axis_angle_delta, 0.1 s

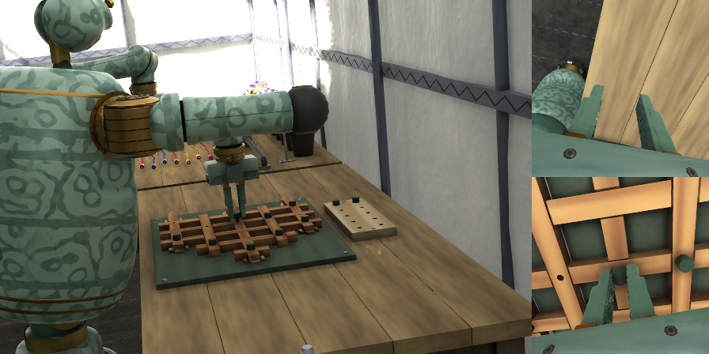R 411 -133 41, 0 0 -100, 86 -52 1, 15. L 522 303 158, 0 0 -100, 85 -53 0, 37. Base. Camera -740 -1434 515, 68 70 -23, 70 -71 -10

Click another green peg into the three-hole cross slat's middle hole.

right position: 0.0 0.0 -1.3; rotation: 0.93 0.21 0.29 0.2; gripper: 0.0
left position: 0.0 0.0 0.0
base: 0.0 0.0 0.0
